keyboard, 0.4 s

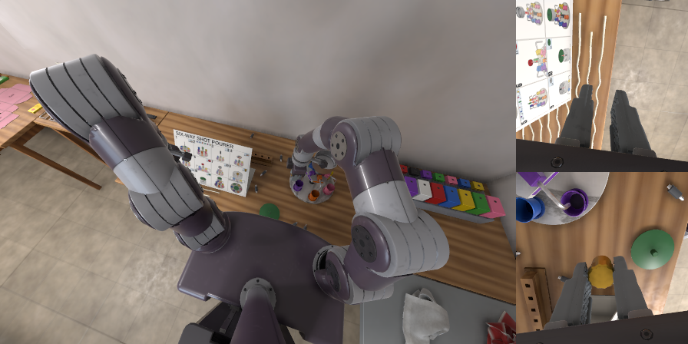R 163 682 366, -1 100 0, -8 0 -100, 26. L -313 593 331, 1 100 0, -36 0 -93, 22. Base. Camera 920, 0 87 49, 100 0 0

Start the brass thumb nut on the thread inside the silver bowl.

R> d71 r49 w34 q9 x10
